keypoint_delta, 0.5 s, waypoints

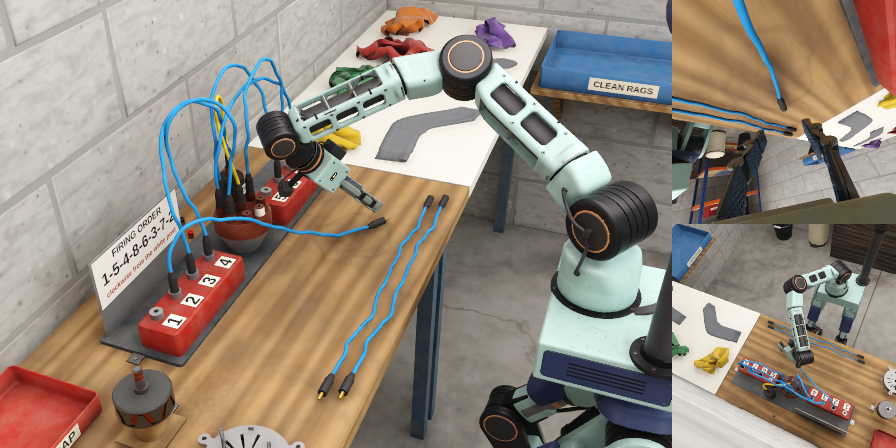R 39 824 1311, 55 72 41, -55 -5 83, 64. Base. Camera 924, -1 56 83, 100 2 0

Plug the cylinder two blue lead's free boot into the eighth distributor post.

R511535512519477515510486509
